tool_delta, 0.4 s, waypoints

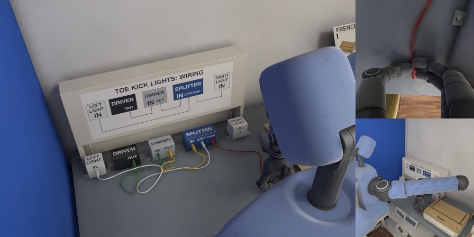R 309 1024 836, 5 100 1, 93 -5 37, 1, tips 0 -15 158, 15 5 159, -15 13 160. Base. Camera 1030, -4 63 78, 100 6 0

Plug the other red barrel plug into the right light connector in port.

R500502467500500511499t500507496i500496497m500492496 B500500500
